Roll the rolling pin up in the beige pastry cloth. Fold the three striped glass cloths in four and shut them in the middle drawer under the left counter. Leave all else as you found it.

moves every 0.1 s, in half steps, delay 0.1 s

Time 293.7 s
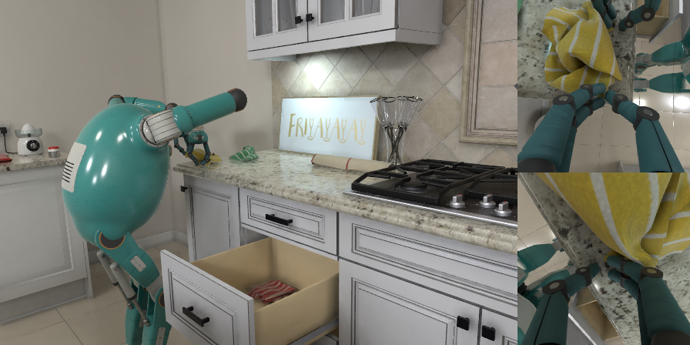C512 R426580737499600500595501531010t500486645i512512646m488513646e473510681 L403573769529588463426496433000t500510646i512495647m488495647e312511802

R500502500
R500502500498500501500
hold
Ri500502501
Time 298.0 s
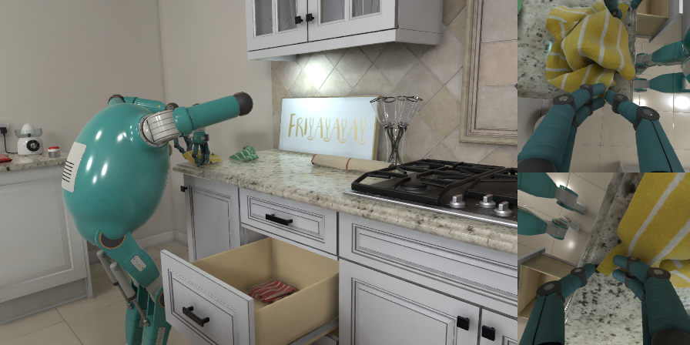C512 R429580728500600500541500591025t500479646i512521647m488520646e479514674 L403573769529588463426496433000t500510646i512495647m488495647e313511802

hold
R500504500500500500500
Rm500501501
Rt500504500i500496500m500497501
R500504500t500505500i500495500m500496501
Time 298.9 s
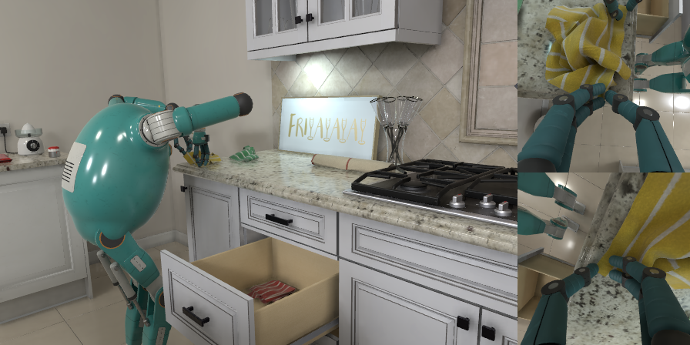C512 R429580729500600501540499592012t500485646i512515646m488514646e479514674 L403573769529588463426496433000t500510646i512495647m488495647e313511802

R502504504t500505500i500496500m500496500
R503504505t500505500i500496500m500496500
R503504505t500505500i500496501
R503506505t500505500i500496501m500496501
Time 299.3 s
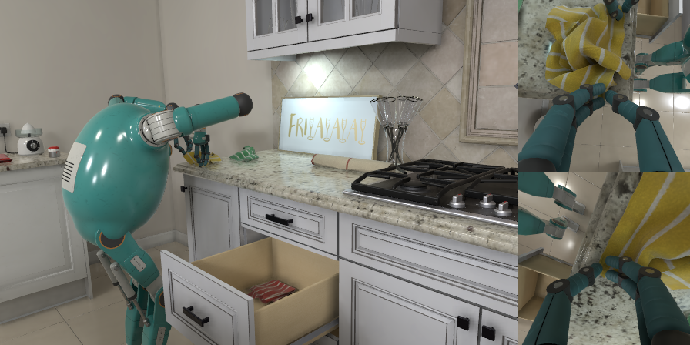C512 R429580730500600500540500592002t500490646i512510646m488509646e478514675 L403573768529588463426496433000t500510646i512495647m488495647e313511802

R502506504t500505500i500495500m500496501
R501506502t500506500i500495500m500496501
Rt500506499i500495500m500495500
Ri500495500m500495500
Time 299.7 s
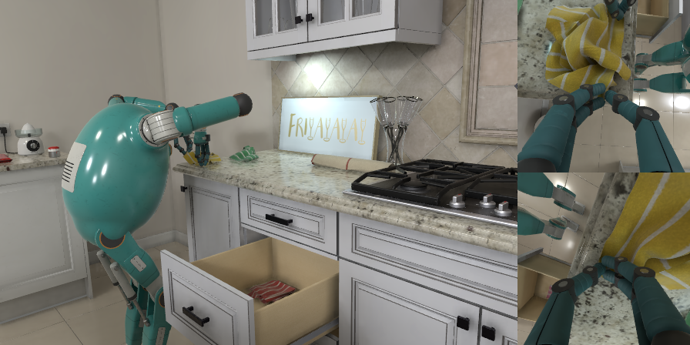C512 R430580731500600500540500592000t500495646i512505647m488505647e478514675 L403573768529588463426496433000t500510646i512495647m488495647e313511802

Rt500507497i500495498m500495498
Rt500517491i500488494m500488494
Rt500526483i500481489m500482489
Rt500526482i500480488m500481489
Rt500524484
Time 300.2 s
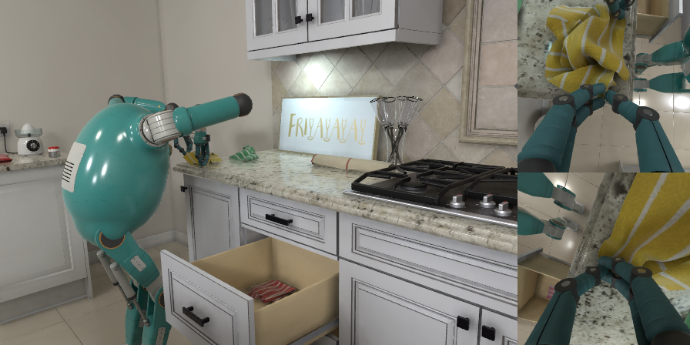C512 R430580731500600500540500592000t500499645i512501646m488501646e478515675 L403573768529588463426496433000t500510646i512495647m488495647e313511802

Ri500482490
R500500500
R502494499500504500500
R504488498500506500500e498484496
R504480498500508500500m500483490
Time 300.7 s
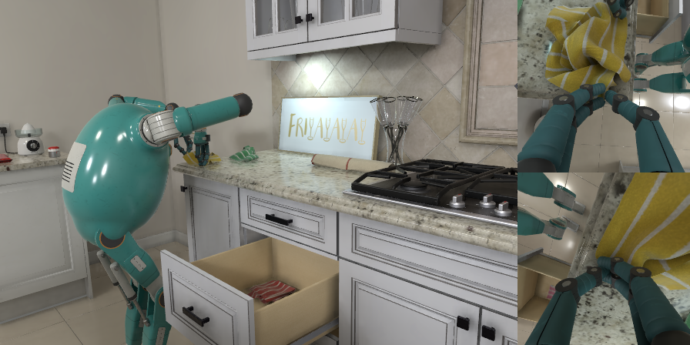C512 R430580731500600500541500591000t500501644i512499645m488500645e478514675 L403573769529588463426496433000t500510646i512495647m488495647e313511802

R503476501500510500500
R503476501500510500500
R504478500500510500500
R504480498500508500500
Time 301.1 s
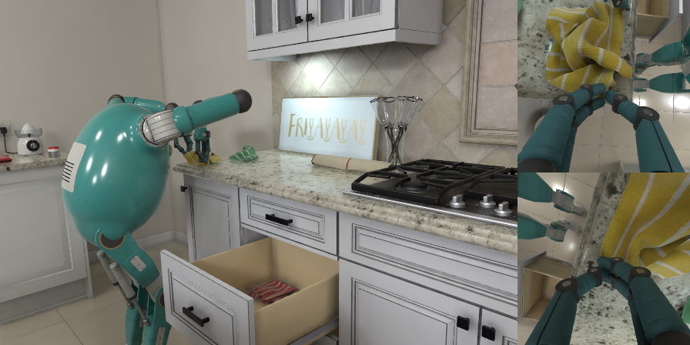C512 R430575730500600500547500588000t500501644i512499645m488500645e478511674 L403573769529588463426496433000t500510646i512495647m488495647e312511802

R504484498500506500500
hold
Rt500494502i500505502m500504502
hold
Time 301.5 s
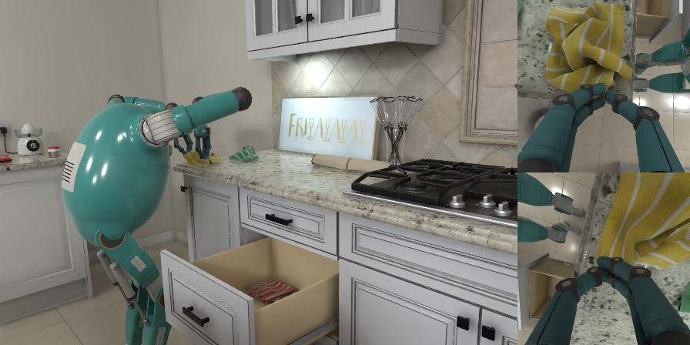C512 R431572730500600501551499586000t500501644i512499645m488500645e478509673 L403573769529588463426496433000t500510646i512495647m488495647e312511802

hold
Rt500498500i500502500m500501500
Rt500502499i500499499m500499499
Rt500505497i500497498m500496498
Rt500511494i500492496m500491496
hold
Rt500511494i500491496m500491496
Rt500509495i500494497m500493497
Rt500508496m500494497
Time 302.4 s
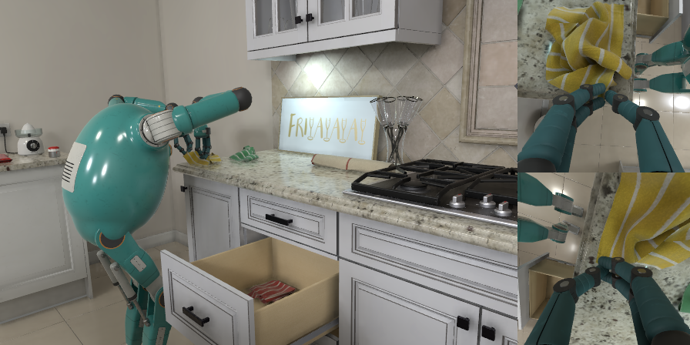C512 R431572730500600500551500586000t500499644i512500645m488501645e478509673 L403573769529588463426496433000t500510646i512495647m488495647e312511802

Rt500507497i500495498
Rt500507496
Rt500506497i500496498m500496498
Rt500504498i500498499m500497499
Ri500497499
Rm500496498
Rt500503498i500498499m500497499
Rt500502499i500499499m500498499
Rt500503499i500498499
Rt500506497i500496498m500496498
hold
Rt500503498i500498499m500497499
Rt500504498i500497499
Rt500505497i500496498m500496498
hold
Ri500497498
Rt500507497i500495498m500495498
Rt500509496i500494497m500493497
hold
Rt500503499i500498499m500498499
Rt500499500i500501500m500500499
Rt500499500m500501500
Rt500502499i500499499m500498499
Rt500510494i500492496m500492496
Rt500511494i500491496m500491496
Ri500492496
Ri500492496m500491496
Rt500509496i500493497m500493497
Rt500508496i500494497
Rt500507497i500495498m500494498
Rt500502499i500498499m500498499
Rt500501499i500499499
Rt500499500i500501500m500501500
Rt500503498i500498499m500497499
Rt500509495i500493497m500492496
Rt500510494i500492496
Rt500509495i500493497
Rt500508496i500494497m500494497
R501500502500496500500t500500499i500501499m500501499
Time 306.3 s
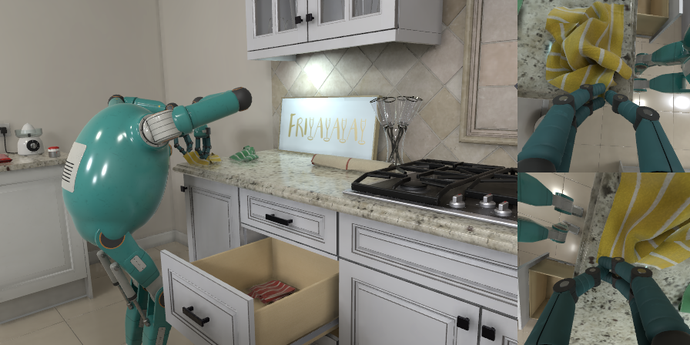C512 R431572730500600500551500586000t500499643i512500645m488501645e478509673 L403573769529588463426496433000t500510646i512495647m488495647e312511802

R501500502500492500500t500485501i500515501m500515501
R500500500500486500500t500476502i500521501m500522501
R500500500500480500500i500519502
R501502502500476500500t500484501i500516501m500515501
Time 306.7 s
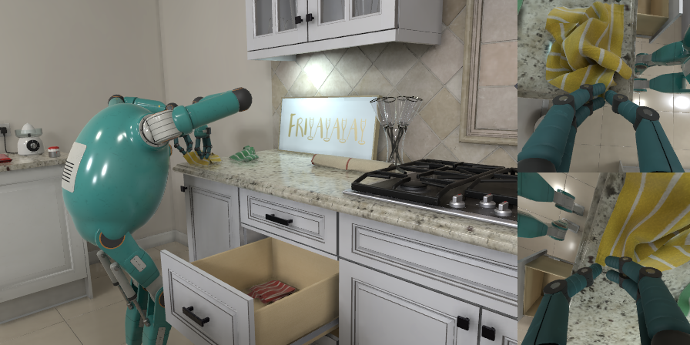C512 R431572730500600500544500590014t500484645i512514646m488515646e478509673 L403573769529588463426496433000t500510646i512495647m488495647e312511802

R501502502500476500500i500509501
R499502503500476500500t500497500
R500502504500474500500
R502502504500474500500
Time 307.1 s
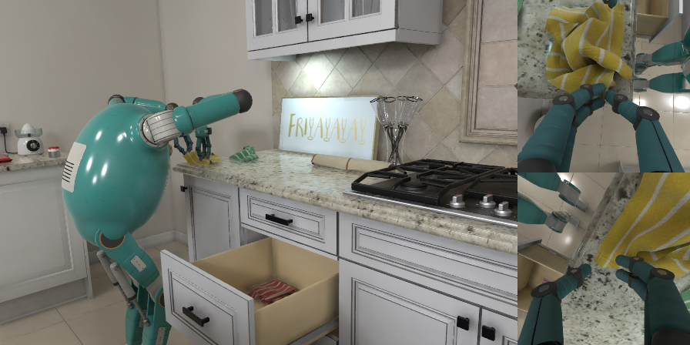C512 R431572731500600500526500596035t500473645i512525647m488525647e478511674 L403573769529588463426496433000t500510646i512495647m488495647e312511802

R502504504500474500500
R500506504500476500500
R500510504500478500500
R500518504502480499500
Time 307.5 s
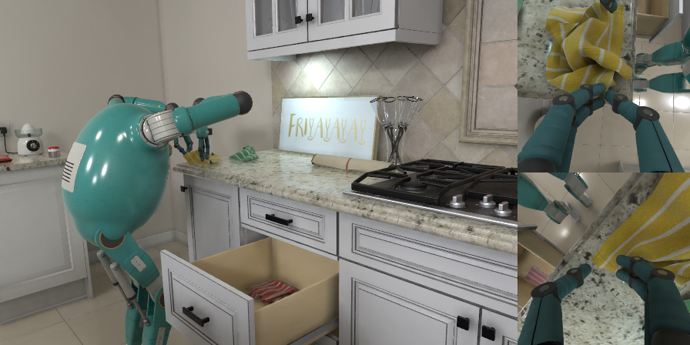C512 R431573732500600500509500600035t500473645i512525647m488525647e478513674 L403573769529588463426496433000t500510646i512495647m488495647e312511802

R498526505502482499500
R498526505500486500500
R498524505500492500500
R500516504500496500500
